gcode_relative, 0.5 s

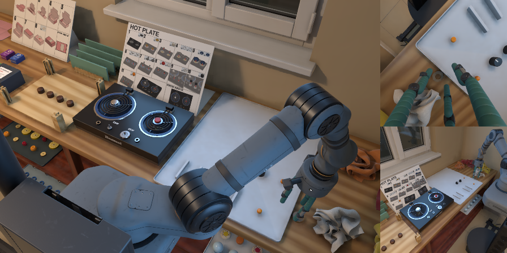R 445 -320 56, 0 14 -99, 4 99 14, 62. Base. Camera -228 -316 982, 62 35 -70, 50 -87 1

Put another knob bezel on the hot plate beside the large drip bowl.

G91 G1 X0.8 Y-11.0 Z-6.9 A0.1 B-0.3 C1.8 S61.7
